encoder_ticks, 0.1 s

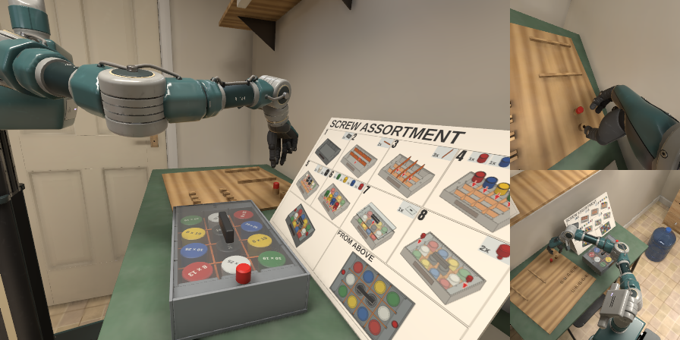R joints 69 50 -62 74 87 -64 -22, 656 -252 1006, -2 -1 -100, 77 64 -2, 34, tips 15 22 124, 23 71 125, 6 71 125, -10 40 66, -21 39 60. Torso joints 741. Base. Camera 284 -881 1162, 42 88 -25, 91 -42 3
2837,2620,1341,2895,3038,1322,1797,34,15,22,124,23,71,125,6,71,125,-10,40,66,-21,39,60,741,0,0,2048

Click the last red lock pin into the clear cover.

2829,2558,1321,2845,3005,1358,1816,34,15,22,124,23,71,125,6,71,125,-10,40,66,-21,39,59,742,0,0,2048
